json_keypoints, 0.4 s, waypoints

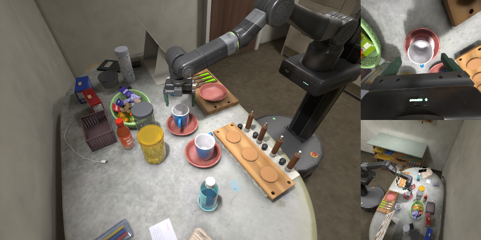R 803 -74 142, 0 0 -100, -87 49 0, 106. Base. Camera 1053 553 748, -25 -64 -73, -91 41 -5
{"arm": {"points": [803.7, -73.6, 261.9, 858.6, -104.5, 141.8, 748.3, -43.3, 141.9]}, "base": [0.0, 0.0, 0.000]}

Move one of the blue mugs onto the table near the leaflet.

{"arm": {"points": [804.6, -74.3, 196.8, 859.5, -105.2, 76.8, 749.3, -44.0, 76.9]}}
